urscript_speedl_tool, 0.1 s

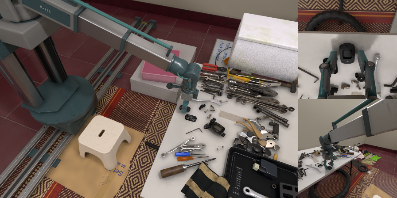R 178 827 645, 0 100 0, 32 0 95, 46. Camera 850, -1 77 64, 100 1 0

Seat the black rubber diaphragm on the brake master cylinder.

speedl(in_tool([-0.002, -0.001, 0.007, 0.00, 0.00, 0.00]), a=5)
rq_move(132)
